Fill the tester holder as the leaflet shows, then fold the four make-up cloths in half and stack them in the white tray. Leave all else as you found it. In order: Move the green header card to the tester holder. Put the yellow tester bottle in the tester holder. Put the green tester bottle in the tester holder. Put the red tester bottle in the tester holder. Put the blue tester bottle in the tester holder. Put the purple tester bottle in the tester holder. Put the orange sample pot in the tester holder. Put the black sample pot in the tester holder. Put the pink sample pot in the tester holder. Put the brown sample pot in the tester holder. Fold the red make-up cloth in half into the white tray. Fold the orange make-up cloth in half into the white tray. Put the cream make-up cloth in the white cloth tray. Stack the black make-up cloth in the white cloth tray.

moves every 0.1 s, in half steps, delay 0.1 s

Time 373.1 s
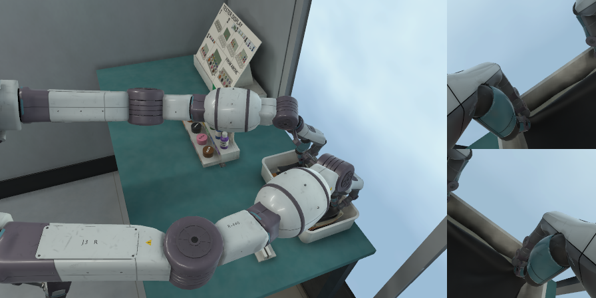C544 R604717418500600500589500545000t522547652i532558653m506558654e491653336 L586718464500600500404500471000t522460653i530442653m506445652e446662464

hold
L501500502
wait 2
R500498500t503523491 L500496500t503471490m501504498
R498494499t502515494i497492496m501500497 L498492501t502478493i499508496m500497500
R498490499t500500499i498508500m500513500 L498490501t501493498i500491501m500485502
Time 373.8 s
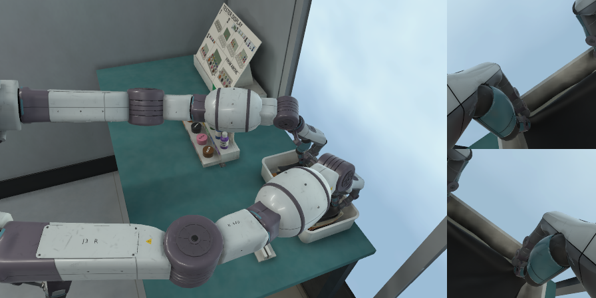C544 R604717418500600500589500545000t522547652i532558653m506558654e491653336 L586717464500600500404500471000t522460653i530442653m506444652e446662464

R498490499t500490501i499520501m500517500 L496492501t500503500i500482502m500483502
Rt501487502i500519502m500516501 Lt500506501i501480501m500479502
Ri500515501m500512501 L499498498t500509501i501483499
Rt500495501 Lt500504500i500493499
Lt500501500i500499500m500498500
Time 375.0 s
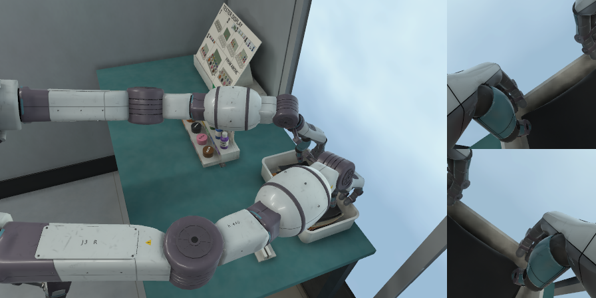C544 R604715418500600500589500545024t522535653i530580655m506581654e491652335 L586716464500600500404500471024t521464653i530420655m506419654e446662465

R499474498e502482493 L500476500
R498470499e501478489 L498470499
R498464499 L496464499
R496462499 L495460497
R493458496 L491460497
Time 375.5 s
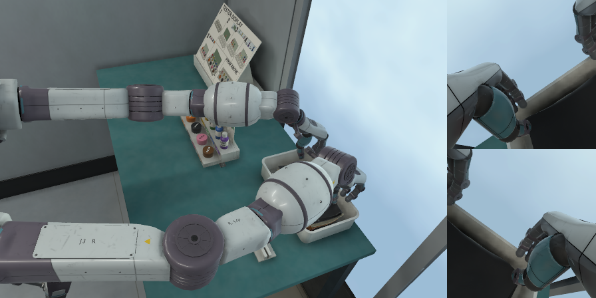C544 R603708418500600500589500545024t522535653i530580655m506581654e492648333 L585708464500600500404500471024t521464653i530420655m506419654e445659468

R486462494 L486462496
R481464493 L482466495
R479466492 L479466492e490496530
R476470490 L474470491e489498533
R474472489 L472472490e487500533
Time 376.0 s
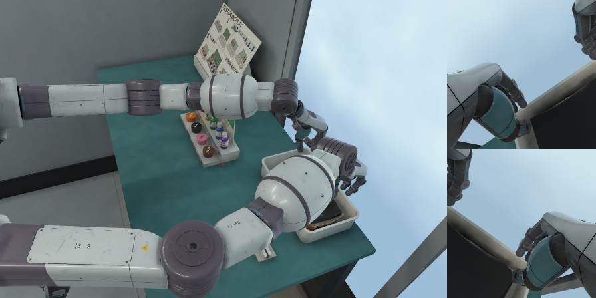C544 R599698416500600500589500545024t522535653i530580655m506581654e492644325 L581699462500600501404501471024t521464653i530420655m506419654e442659475

R470472490 L471472488
R471472488 L472472490
R472472490 L472472490
R474472489e497482468 L472474490
R472474490e497480468 L474472489
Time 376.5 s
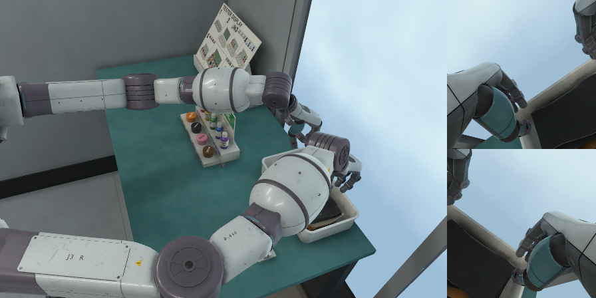C544 R592691413500600500589500545024t522535653i530580655m506581654e492640315 L574692459501600501404501471024t521464653i530420655m506419654e439660483

R471474488 L474472491
R474474491 L474474489
R478476490 L476478490
R481484493 L481484493
R486488496 L488488495
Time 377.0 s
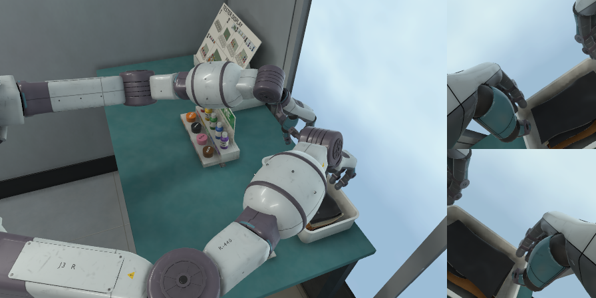C544 R585685411500600500589500545024t522535653i530580655m506581654e491637308 L567686457501600500404501471024t521464653i530420655m506419654e436660487

hold
R499498498 L498498499
L500500500
R500500500
R498500501t500499500i500502500m500501500 L498500501t500502500i500498500m500499500
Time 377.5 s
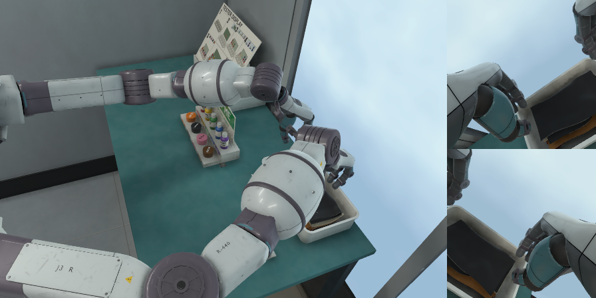C544 R584684410500600500589500545024t522535653i530580655m506581654e490637307 L566684456500600500404500471024t521464653i530420655m506419654e436660488

R488498495t500495500i500505500m500505500 L487498498t500505500i500495500m500495500
R476498488t500492500i500508500m500508500 L474498495t500509500i500492500m500492500
R459496481t500489500i500510500m500510500 L456496492t500511500i500490500m500490500e478510532
R446496474t500489500i500511500m500511500 L440494489t500511500i500489500m500489500e467512543
R435494469t500489500i500511500m500511500 L427494486t500511500i500489500m500489500
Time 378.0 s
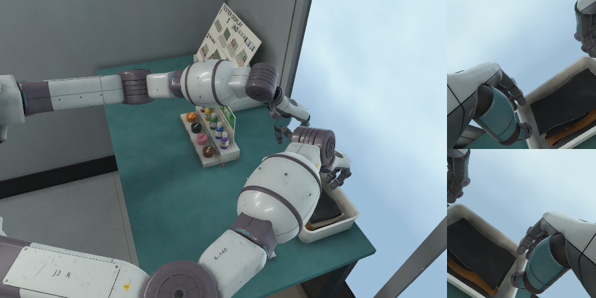C544 R578683407500600499589500545043t521526653i530590655m506590654e489637299 L560684455500600500404500471043t521474653i530410655m506410654e431662494

R429494465t500488500i500511500m500511500e480494433 L421496486t500511500i500489500m500489500
R427496463501500502500t500488500i500511500m500511500e478492433 L421496486t500512500i500489500m500489500
R427496465t500488500i500511500m500511500e477494438 L420494484t500512500i500488500m500489500
R427494465t500489500i500511500m500511500e476494440 L418494485t500512500i500489500m500489500
R427494465t500492500m500508500 L418494485
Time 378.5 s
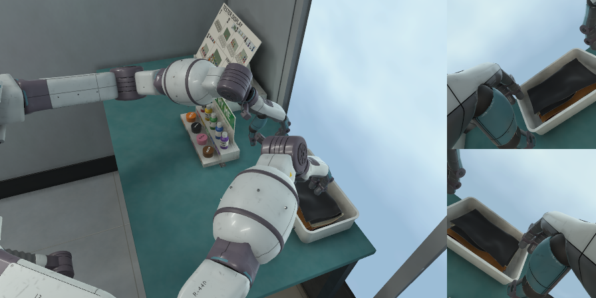C544 R558682398501600500589499545081t521507654i530609655m506609655e483636282 L537682451501600500404501472082t521493653i530391655m506391654e421667505

R427494463 L419494487
R425496466 L418496485
R427496465 L420494484e467506531
R427494465 L420494484e469502528
R427494465 L418496485e470504526
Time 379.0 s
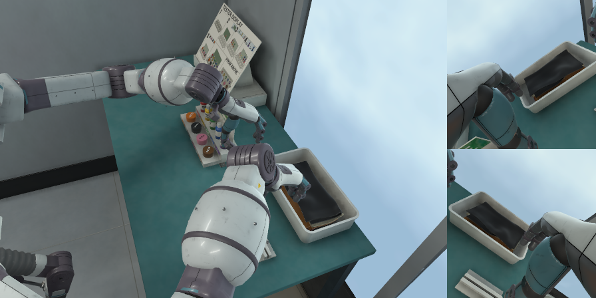C544 R541681390501600500589499545090t521503654i530612655m506613654e476636268 L519681447501600500404501472090t521498653i530387655m506387654e412670513

R425494466 L418496485e469508524
R425496466 L419496487e471506523
R427494465 L420492484
R427496463e465492452 L418494485
R427496465 L418494485
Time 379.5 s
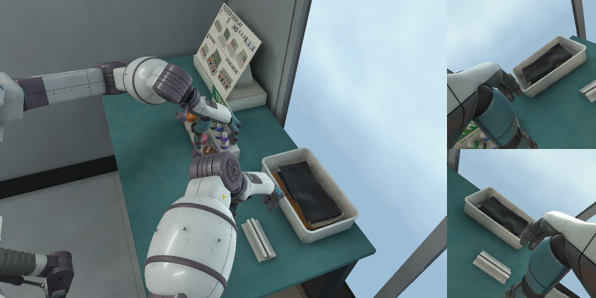C544 R522680381501600500589499545090t521503654i530612655m506613654e467635255 L498680443501600500404501472090t521498653i530387655m506387654e405672519

R427494465 L418494485e473492523
R427494465 L422494484e472464533
R432494468 L427494486e472438540
R440496472 L434494488e475448535
R454496478 L447496491e483470520
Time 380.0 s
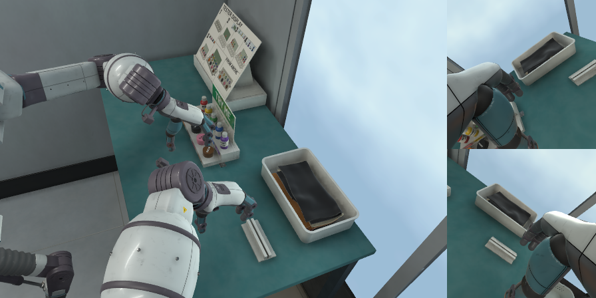C544 R504678372501600500589499545090t521503654i530612655m506613654e458634245 L478678440501600501404501472090t521498653i530387655m506387654e397664526

R468498482 L462498492e489476514
R483500492 L482500497e493480511
hold
L500500500
hold
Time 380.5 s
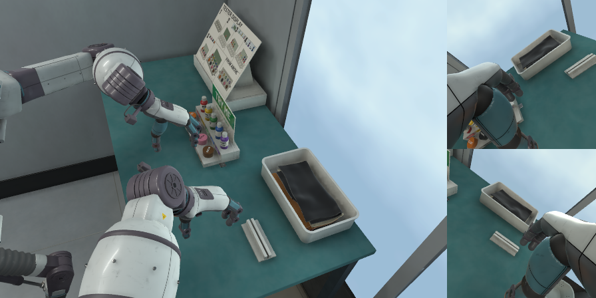C544 R498678369500600500589500545090t521503654i530612655m506613654e456634243 L471678438500600500404500472090t521498653i530387655m506387654e395661528

hold
hold
hold
hold
hold
